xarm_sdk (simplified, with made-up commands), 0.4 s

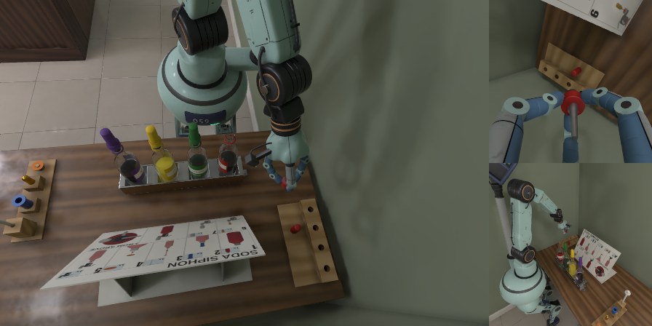R 403 184 260, 42 19 -89, -91 13 -40, 23, tips 0 -17 146, 19 12 146, -16 10 146. Base. Camera 613 -6 811, -43 15 -89, 12 99 10
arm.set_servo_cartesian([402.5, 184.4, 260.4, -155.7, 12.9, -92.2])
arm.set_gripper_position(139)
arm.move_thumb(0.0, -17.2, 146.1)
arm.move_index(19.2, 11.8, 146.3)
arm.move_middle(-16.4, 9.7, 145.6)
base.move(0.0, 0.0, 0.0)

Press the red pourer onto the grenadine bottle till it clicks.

arm.set_servo_cartesian([335.7, 124.3, 293.4, -162.7, 10.2, -99.9])
arm.set_gripper_position(49)
arm.move_thumb(0.0, -2.6, 139.2)
arm.move_index(-0.7, 0.6, 135.3)
arm.move_middle(0.5, 0.0, 135.9)
base.move(-0.1, 0.0, 0.0)
